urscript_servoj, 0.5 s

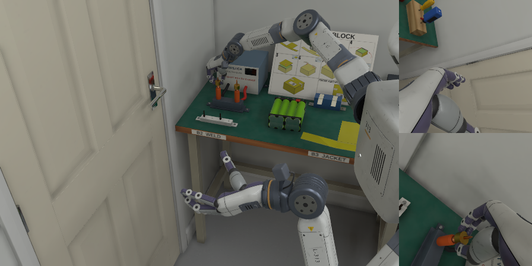R joints -31 105 -12 57 120 -26 -6, 422 -829 127, -10 -17 -98, 86 -52 1, 18, tips 14 29 124, 23 61 125, 6 62 125, -10 43 56, -22 41 51. L joints 41 17 -11 132 29 -85 127, 559 103 430, 53 -84 8, -78 -45 44, 96, tips 15 12 123, 21 -106 124, 4 -106 125, -13 -107 122, -28 -104 102. Torso joints 667. Camera 607 836 1073, -5 -81 -59, -99 10 -6
servoj([-0.5362, 1.8347, -0.2123, 0.9886, 2.0920, -0.4459, -0.1078]) # right
rq_move(208) # right
set_thumb([0.014, 0.029, 0.124]) # right
set_index([0.023, 0.061, 0.125]) # right
set_middle([0.006, 0.062, 0.125]) # right
set_ring([-0.010, 0.043, 0.056]) # right
set_little([-0.022, 0.041, 0.051]) # right
servoj([0.7080, 0.2880, -0.1925, 2.3058, 0.4989, -1.4825, 2.2240]) # left
rq_move(0) # left
set_thumb([0.015, 0.012, 0.123]) # left
set_index([0.021, -0.106, 0.124]) # left
set_middle([0.004, -0.106, 0.125]) # left
set_ring([-0.013, -0.107, 0.122]) # left
set_little([-0.028, -0.104, 0.102]) # left
set_torso([0.667])

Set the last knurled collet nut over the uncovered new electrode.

servoj([-0.7642, 2.0381, -0.3210, 1.0023, 2.1400, -0.3869, 0.3956]) # right
rq_move(247) # right
set_thumb([0.014, 0.032, 0.124]) # right
set_index([0.024, 0.060, 0.125]) # right
set_middle([0.006, 0.061, 0.125]) # right
set_ring([-0.010, 0.042, 0.056]) # right
set_little([-0.021, 0.041, 0.051]) # right
servoj([0.7086, 0.2867, -0.1951, 2.3063, 0.4965, -1.4833, 2.2248]) # left
